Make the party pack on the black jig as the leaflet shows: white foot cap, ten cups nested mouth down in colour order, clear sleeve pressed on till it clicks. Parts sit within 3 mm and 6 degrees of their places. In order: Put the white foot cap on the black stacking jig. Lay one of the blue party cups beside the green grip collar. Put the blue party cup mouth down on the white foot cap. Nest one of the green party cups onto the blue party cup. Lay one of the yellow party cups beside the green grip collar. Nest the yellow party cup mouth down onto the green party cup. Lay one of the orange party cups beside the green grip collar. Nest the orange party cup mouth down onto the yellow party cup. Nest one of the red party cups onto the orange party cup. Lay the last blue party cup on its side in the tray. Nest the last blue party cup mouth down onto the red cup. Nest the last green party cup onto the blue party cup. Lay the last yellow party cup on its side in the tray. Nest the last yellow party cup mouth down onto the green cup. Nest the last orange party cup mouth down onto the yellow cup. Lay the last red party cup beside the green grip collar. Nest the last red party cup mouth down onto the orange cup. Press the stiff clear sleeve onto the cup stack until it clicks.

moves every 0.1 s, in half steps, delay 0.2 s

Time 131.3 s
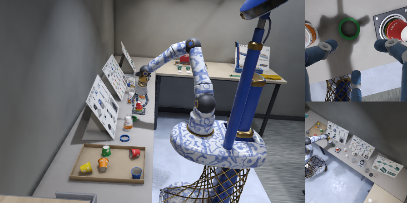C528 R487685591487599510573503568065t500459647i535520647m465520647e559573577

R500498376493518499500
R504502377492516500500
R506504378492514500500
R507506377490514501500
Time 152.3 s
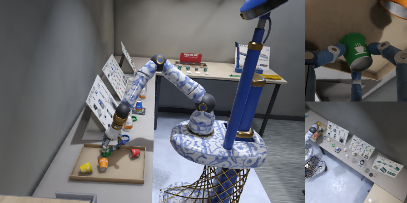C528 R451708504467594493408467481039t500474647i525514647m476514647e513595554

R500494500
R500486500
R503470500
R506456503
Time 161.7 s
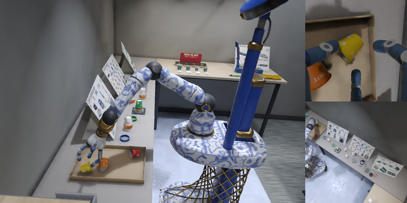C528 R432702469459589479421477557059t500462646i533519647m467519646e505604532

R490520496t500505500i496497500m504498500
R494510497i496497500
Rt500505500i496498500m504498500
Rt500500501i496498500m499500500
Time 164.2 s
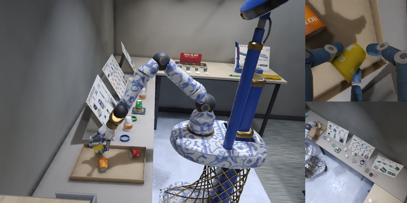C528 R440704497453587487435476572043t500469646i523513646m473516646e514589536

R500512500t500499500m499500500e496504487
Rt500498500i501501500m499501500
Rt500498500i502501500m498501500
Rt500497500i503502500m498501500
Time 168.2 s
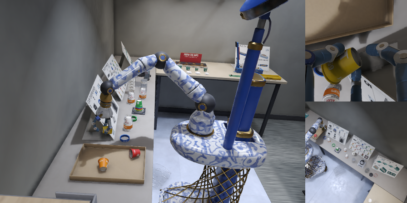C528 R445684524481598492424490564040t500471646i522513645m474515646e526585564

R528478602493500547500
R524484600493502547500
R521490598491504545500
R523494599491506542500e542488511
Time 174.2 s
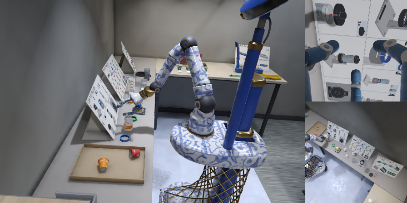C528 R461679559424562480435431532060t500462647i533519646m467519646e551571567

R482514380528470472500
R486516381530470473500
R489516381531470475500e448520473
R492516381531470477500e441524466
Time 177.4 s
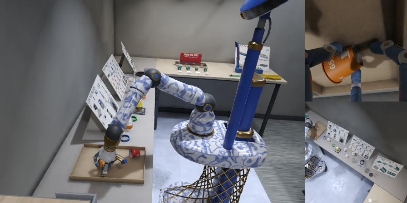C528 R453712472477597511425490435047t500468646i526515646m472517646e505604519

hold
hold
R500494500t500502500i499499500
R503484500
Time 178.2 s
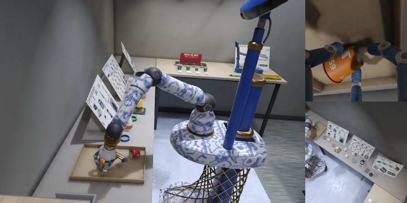C528 R453707471477597511425490435045t500469646i524514645m473516646e507600521

R501446566484512507500
R501456595480516511500
R503466613475520514500
R506470622472522514500t500503499i499500500m503497499e571440582
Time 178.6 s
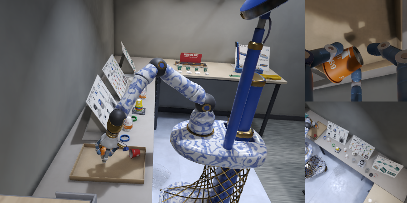C528 R453694482472596505421480442044t500469646i524514645m473516646e515587535

R508470624470522516500e578444572
R511470624469522520500
R514470624467522521500
R515470623467520521500
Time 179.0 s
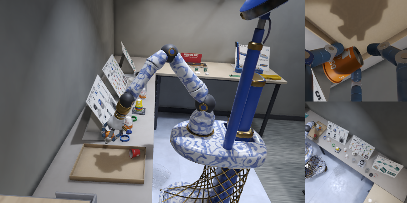C528 R455687512457590488417456466043t500470646i523514645m473516646e532575551

R517470622467520521500
R520472622466520523500e571502585
R524476620465520524500e575518603
R530478620462520524500e582534613
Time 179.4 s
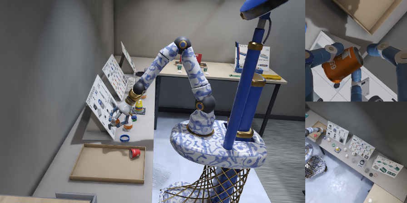C528 R457680535442578477422439489043t500470646i523514645m473516646e549571566

R535482620460520523500e588544608
R542488619460520523500e586550592
R547496617459520524500e581556578
R551502616456522524500e576562571
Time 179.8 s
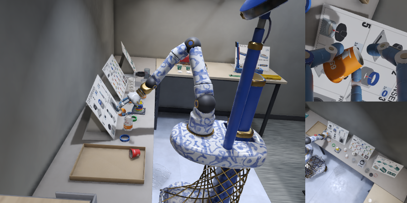C528 R464675561426559468434428521043t500470646i523514645m474516646e568579587

R555508612456522524500e573568565
R559512608456524524500
R562518605458526525500
R564522600458526525500
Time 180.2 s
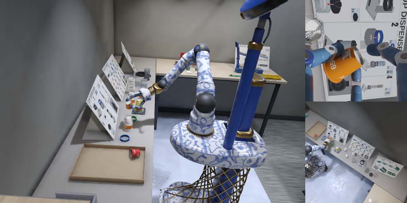C528 R475674586411533467454430554042t500470646i523514645m474516646e584592601

R559522588462522524500
R552520572469520523500
R538516550477516517500
R523510528487510510500
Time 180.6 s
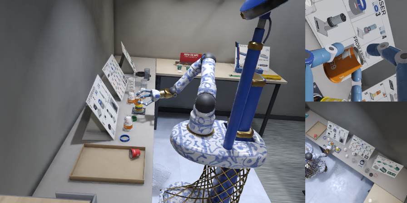C528 R488677606403507479478444580042t500470646i523514645m474516646e598609608

R510506513
R503502506499502501500
hold
hold
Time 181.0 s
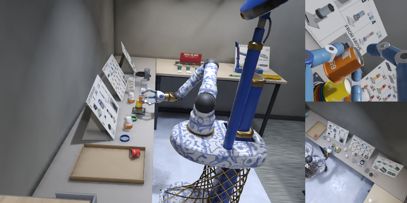C528 R493678613401499485487450586042t500470646i523514645m474516646e601613609

R496498507
R493498518
R487496535
R483496548501500499500
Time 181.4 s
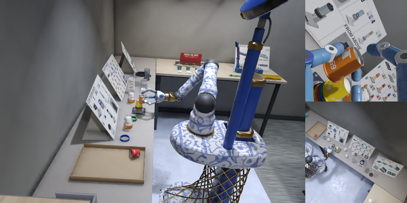C528 R492678614401499485488450586042t500470646i523514645m474516646e600613609

R482500555
R484508552503502500500
R489520537
R493530521
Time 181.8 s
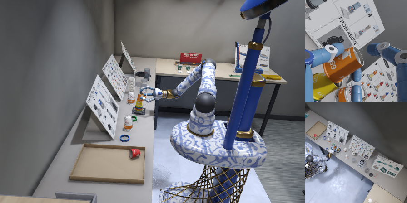C528 R489678624401499484487449585042t500470646i523514645m474516646e595615611

R497540508
R499544501
R500538500
R500530500t500501500m501498500
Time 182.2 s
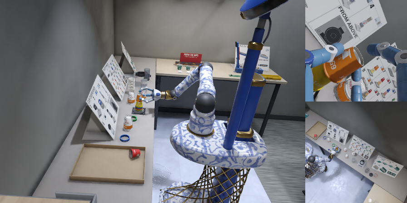C528 R487685629401499485488449585042t500470646i523514645m474516646e593623613

R501520499m500499500
R500510500t500499500m499500500
Rt500499500i501501500m499500500
Rt500498500i502501500m499501500
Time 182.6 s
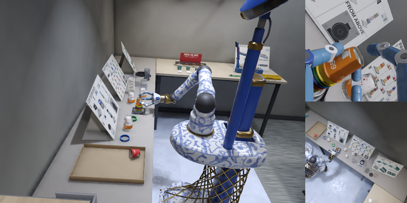C528 R488691629401499485488449585043t500470646i523514645m473516646e593627614

Rt500498500i503502500m498501500
Rt500497500i503502500m497501500
Ri503502500m498501500
Ri504502501
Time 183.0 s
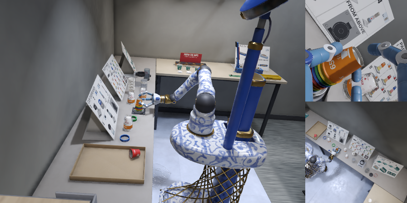C528 R487692629401499485488449585049t500466646i526516645m471518646e593627614

Rt500499500i504502501
R500494500
R499486499500498500500t500499500m499500500
R499470496501496499500
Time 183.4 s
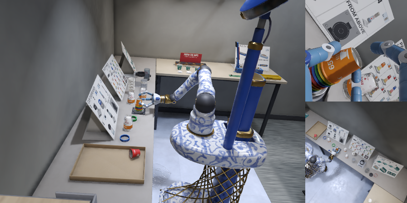C528 R487691629401499485488449585054t500465646i530518646m470518646e593626614

R499456490504494499500t500498500i502501500m498501500
R497452477513488499500
R494456463520478497500i502501500
R492470446525468497500
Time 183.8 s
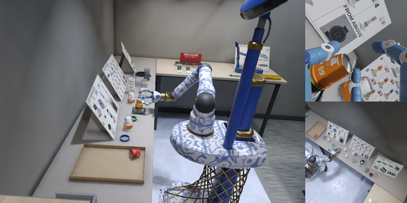C528 R487683626402501480483445582058t500463646i532519646m468519646e592618612

R492482435531460497500
R494490429534454497500
R496494428534452494500
R496496428533452496500
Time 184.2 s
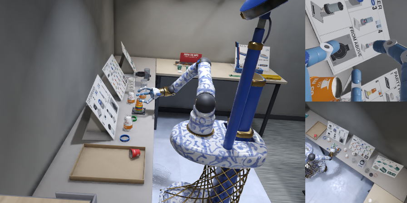C528 R486678614409509459465431563059t500463646i533519646m467519646e585610610

R497498426530452496500
R497502426530450496500
R496502428530448496500
R494502426527448496500
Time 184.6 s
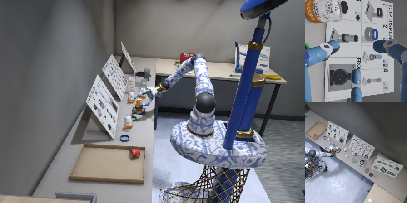C528 R486678597429524434446421529059t500463646i533519646m467519646e575602607

R494504426525448494500
R493504428525448497500
R492504426525448497500
R492506426524448499500
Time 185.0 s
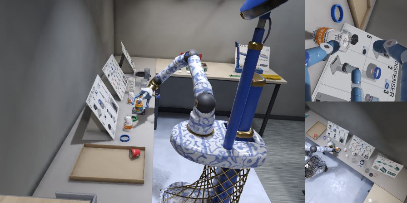C528 R486680580459542419440421489059t500463646i533519646m467519646e561597601

R492504426524448499500
R492504426524448499500
R490506425523448500500
R490506425523446500500
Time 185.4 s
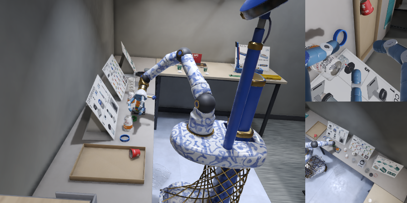C528 R485681564493557418451426453059t500463646i533519646m467519646e547593593

R492506426521448501500
R492506426523448503500
R493506425521448504500
R493506425521448504500
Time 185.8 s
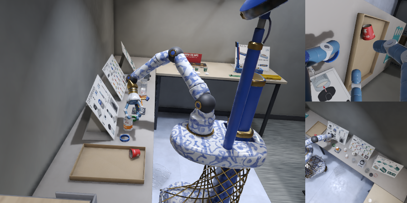C528 R484683548523570432477436427059t500463646i533519646m467519646e534591582

R493508425521448504500
R496508425521448504500
R496508425520448506500
R497510424520448506500
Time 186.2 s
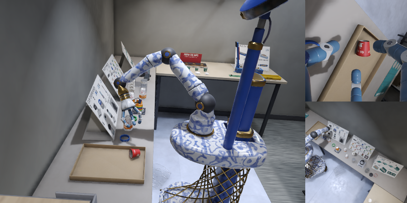C528 R484686532543580458511449415059t500463646i533519646m467519646e523591567

R499510422521446507500
R499510422520446508500
R501510422518448507500
R501508428517454508500
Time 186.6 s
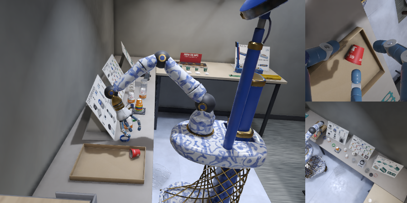C528 R484688516550586490548463421059t500463646i533519646m467519646e514592550

R500506438514462508500
R501504456511472506500
R501502473506482503500
R500500489
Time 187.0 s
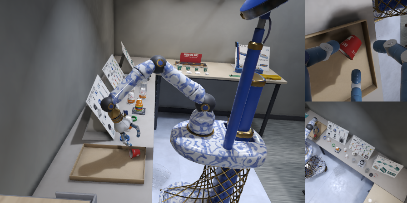C528 R484690502544588516573474437059t500463646i533519646m467519646e511593535

R500500497
hold
hold
R504508501
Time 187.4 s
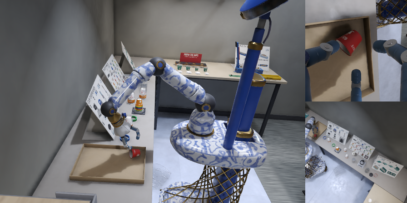C528 R484690500543588520577476441059t500463646i533519646m467519646e511594533

R507520501
R514536503
R520548506
R524554510501502501500
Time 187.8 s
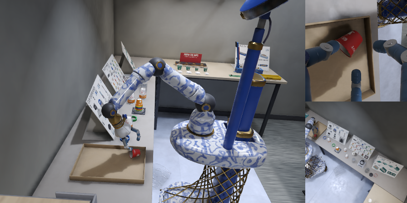C528 R486695500543588520577476441059t500463646i533519646m467519646e510595533

R525554511
R523544508
R516532507t500502500i498498500m502499500
R508520506t500504500i496497500m504498500
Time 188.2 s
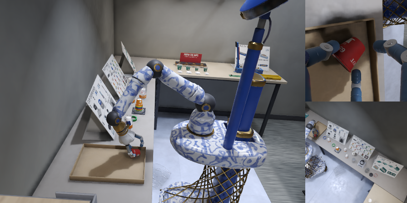C528 R491706502543588520576477440059t500463646i533519646m467519646e508598534

R506510503t500504500
Rt500504500i496498500m504497500
R500500500t500504500i496498500m504497500
Rt500499500i496498500m499500500
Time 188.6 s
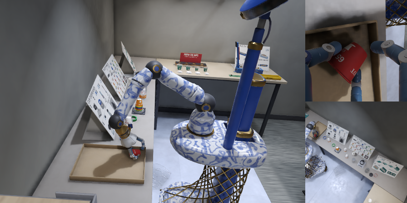C528 R492709503543588520576477440051t500466646i529516646m471517647e507599534

Rt500502499i498499499m503497499
hold
Rt500504499i499499499m504497499
hold
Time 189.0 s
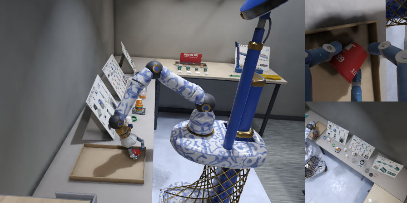C528 R492709503542588520576477440047t500467646i525515646m472517647e507599534

Rt500503500
hold
R499494499
R499486499
R496470499
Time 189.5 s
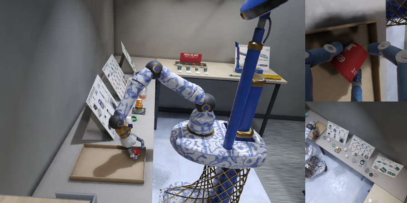C528 R492709503542588520576477440046t500468646i525514645m473517646e508599534

R493454499
R493446507499506499500
R496446518500516500500
R503458537500528500500t500503499i499500500m503496499
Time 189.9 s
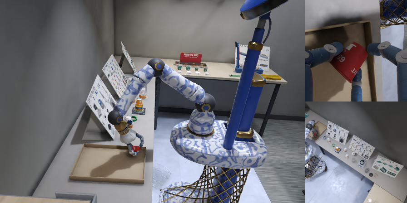C528 R491700503543588519575477439045t500468646i525514645m473517646e511594535

R508472554500538500500
R511482565500546500500
R514490571499552501500
R516494572499554501500e537478559
